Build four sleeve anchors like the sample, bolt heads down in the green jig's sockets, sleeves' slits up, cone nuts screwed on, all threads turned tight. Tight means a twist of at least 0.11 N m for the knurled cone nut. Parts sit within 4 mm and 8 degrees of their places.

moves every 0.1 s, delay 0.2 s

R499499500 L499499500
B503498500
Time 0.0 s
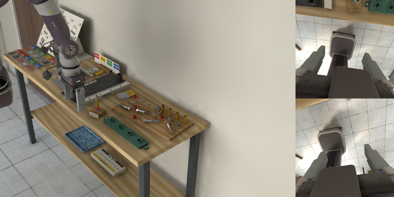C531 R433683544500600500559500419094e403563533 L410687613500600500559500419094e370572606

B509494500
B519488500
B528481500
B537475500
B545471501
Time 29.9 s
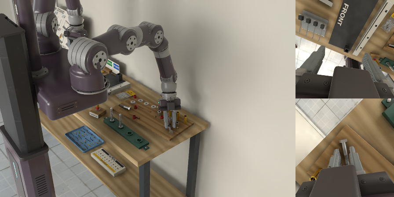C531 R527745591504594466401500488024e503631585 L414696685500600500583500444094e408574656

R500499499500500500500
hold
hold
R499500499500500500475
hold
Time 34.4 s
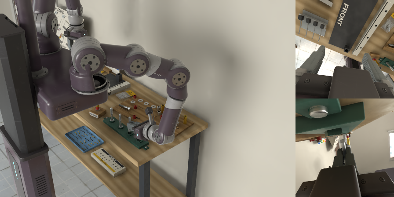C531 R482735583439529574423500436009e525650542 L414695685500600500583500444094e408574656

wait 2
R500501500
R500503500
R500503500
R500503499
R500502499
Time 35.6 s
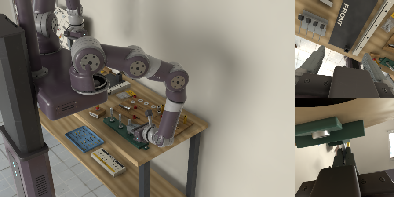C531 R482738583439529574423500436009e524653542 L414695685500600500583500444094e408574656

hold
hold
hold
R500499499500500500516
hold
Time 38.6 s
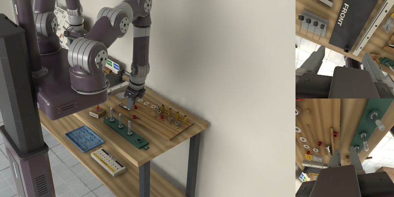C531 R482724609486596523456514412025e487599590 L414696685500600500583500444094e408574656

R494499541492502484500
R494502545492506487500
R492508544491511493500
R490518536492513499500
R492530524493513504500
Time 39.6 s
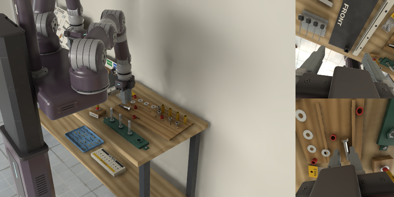C531 R476740638504600496441500420025e466624603 L414696685500600500583500444094e408574656

hold
hold
hold
R500504498500500500495
R500509497
R500510497
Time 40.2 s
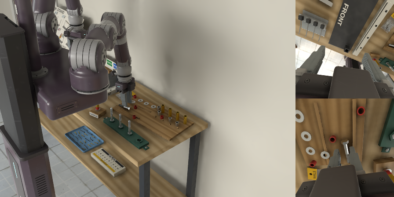C531 R476741638504600497441500420022e467625603 L414696685500600500583500444094e408574656

R500507498500501500500
R501503500500506500500
R502500502501510500500
R503499503501513500500
R503499502500513500500
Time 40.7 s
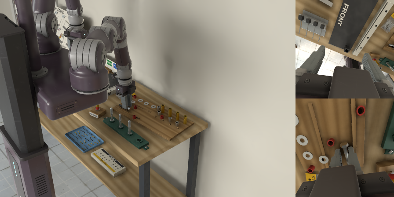C531 R477745638504600497433500426020e467629602 L414696685500600500583500444094e408574656

R502500500500508500500
hold
R500499499
hold
R500497499 L501499498500500500460
R500489499501500501500 L507503494499502500460
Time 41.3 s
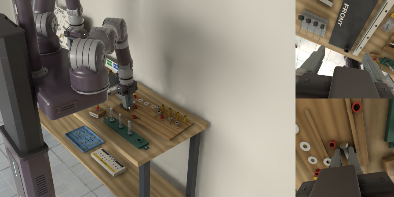C531 R478745639503600496426500433020e468630602 L414696685500600500583500444094e408574656

R499478499502500502500 L514508488499505501460
R499462499503500503500 L522515482500511501466
R502451498 L527518479501516501500
R511451489501499501500 L529519478503518500500
R521460478500497501500 L529519479504519498500
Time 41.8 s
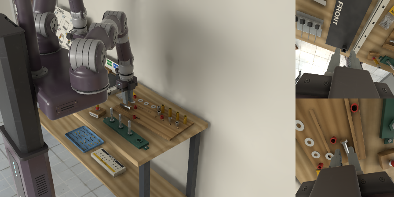C531 R477734639501600500426501433020e469615602 L421700680499600499576500435020e415578656

R532472468500494501500 L528518480504520497500
R539483462499491500500 L526517481504520497500
R542489459499488500500e518490491 L525516482503520496500e525512506
R543490458499486500500e533485480 L525515482503520495500e525512508
R544490458500485500500e535486477 L524515482502519494500e522514505
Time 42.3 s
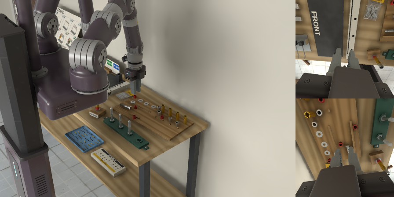C531 R492718625500600501433501426020e481598594 L435710671502600505550503413020e428585655

R543489458500485500500e534487476 L523514483502519493500
R542490458499485500500 L522514483501519492500
R542489458499485500500 L521513483500519492500
R541490456499485500500 L521512484499519491500
R539489454499485499500 L521512485499519491500
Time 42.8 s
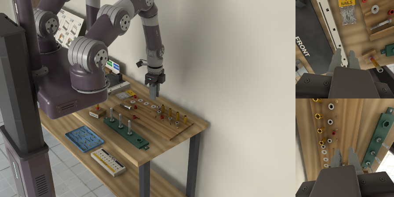C531 R516713602499600501457501410020e498591580 L449719661516599504514502401020e437592656

R534490451499485499500 L521511485498518490500
R530489449500485500500 L520511485497518490500
R523488445499484500500 L519510485497518490500
R518488443499485500500 L518510485497517489500
R513489442499485500500 L518509486496517489500
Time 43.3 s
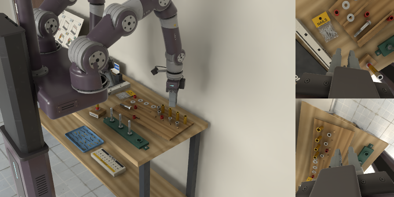C531 R533707577500600501483501401020e511585562 L459726653531595492481498402020e441601658

R509489442499485500500 L517509486496517490500
R505488441499485500500 L516509486496518490500
R503488440500485500500 L516509486497518490500
R503489440500485500500 L517512486497518491500
R503489441499486500500 L517514485498517493500
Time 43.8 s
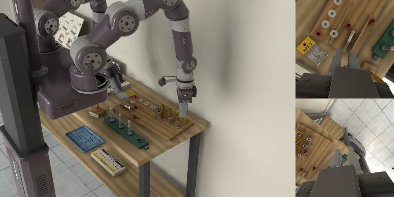C531 R537702550500600501507501400020e515578540 L468730646541587475453497412020e443611661

R503489442499489500500 L514516488499512496500
R503490445499492500500 L510516492500506498500
R502492456499495500500 L505510496500502498500
R501494470
R500496484
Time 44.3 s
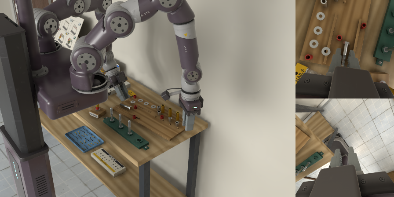C531 R539697521500600501527501404020e514574520 L475739640542583463435499424020e448621659

hold
hold
R499499500
hold
hold
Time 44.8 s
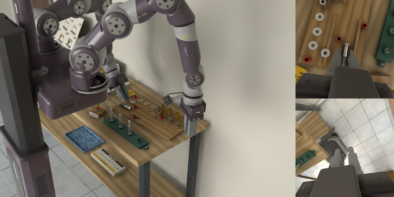C531 R539696515500600500528501404020e514573517 L475739640543583463435500424020e448621659

R498499500 L498499500
hold
hold
hold
L498505500
L497510499
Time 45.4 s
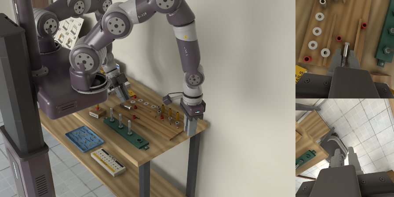C531 R539696515500600500528500404020e513573518 L475739640543583463435500424020e448621659

L497512499
L499511500
L499510500
L499507500
L499504500
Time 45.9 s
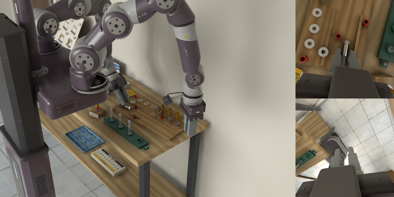C531 R539696515500600500528500404020e513573518 L475744640543583463435500424020e447627659

hold
hold
hold
L499499499500500500480
hold
hold
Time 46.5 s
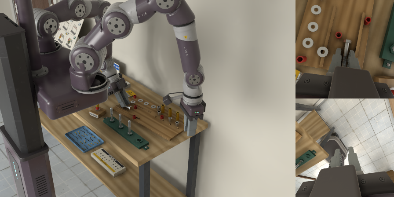C531 R539696515500600500528500404020e513573518 L475746640543583463435500424019e447628659

hold
L499493500
L499482500
L499476500502503499500
L499477499504509497500
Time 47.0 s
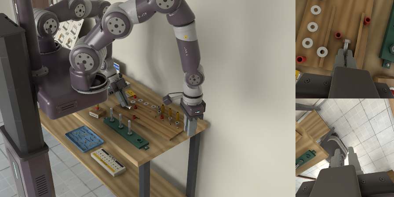C531 R539696515500600500528500404020e513573518 L474743640543583464435500424009e447625659

L499482499506512495500
L499488499506511495500
L499493500509517492500
L499497500515530487500
L499499500519540483500
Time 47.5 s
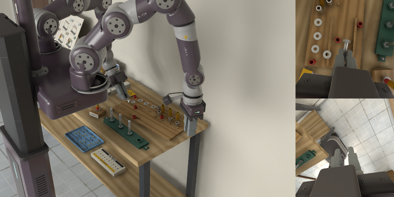C531 R539696515500600500528500404020e513573518 L475735640542583464421514440009e447617658

L499499500521542482500
L499499500522542482500
L499499500522543481500
L499499500522543481500
L499499499522543481500
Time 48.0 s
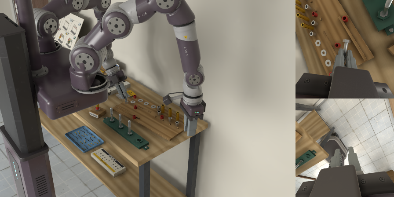C531 R539696515500600500528500404020e513573518 L474735640542583464413548509009e446617657

L499499500522543481500
L499499500522543482500
L499499500522543482500
L499499500522543481500
L501499494517534485500
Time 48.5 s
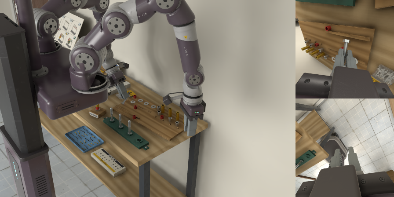C531 R539696515500600500528500404020e513573518 L474734640542583464469551580009e444617655

L504499486508519491500
L507498477501511495500
R499499500 L508498472498513495500
L508498471496516493500
L507498473496518492500
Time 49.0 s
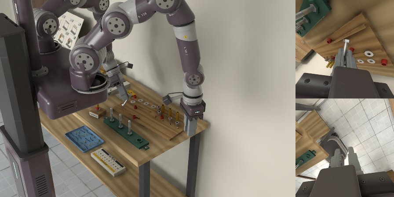C531 R539696515500600500528500404020e513573518 L477734634542582460518536592009e447618650

L506497475496518492500
L506497476496518493500
L506497475496518493500
L505497475496518492500
L505498476496518492500
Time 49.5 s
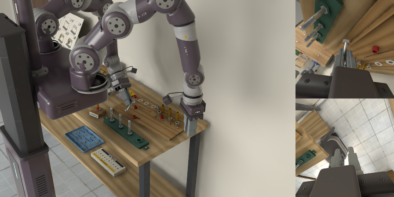C531 R539695515500600500528500404020e513573518 L481733620536573442550537578009e452623646

L505498477496518492500
L505498477496519493500
L504497476496519493500
L505497476497518492500
L505498477497517492500
